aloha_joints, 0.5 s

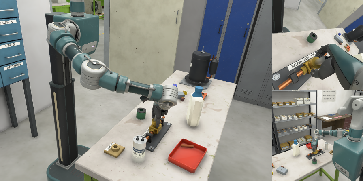R joints 73 27 -83 51 116 -86 -100, 592 -116 920, -1 0 -100, -48 88 1, 53, tips 15 13 124, 23 81 125, 6 81 126, -10 40 66, -21 39 60. Torso joints 765. Base. Camera 854 -996 1525, -36 82 -44, 90 43 7
[1.274, 0.480, -1.447, 0.884, 2.026, -1.494, -1.753, 0.55, 0.015, 0.013, 0.124, 0.023, 0.081, 0.125, 0.006, 0.081, 0.126, -0.010, 0.040, 0.066, -0.021, 0.039, 0.060, 0.765, 0.000, 0.000, 0.000]

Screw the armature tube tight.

[1.352, 0.170, -1.606, 0.456, 1.900, -1.882, -2.514, 0.55, 0.015, 0.013, 0.124, 0.024, 0.081, 0.125, 0.006, 0.081, 0.126, -0.010, 0.041, 0.065, -0.021, 0.039, 0.059, 0.764, 0.000, 0.000, 0.000]
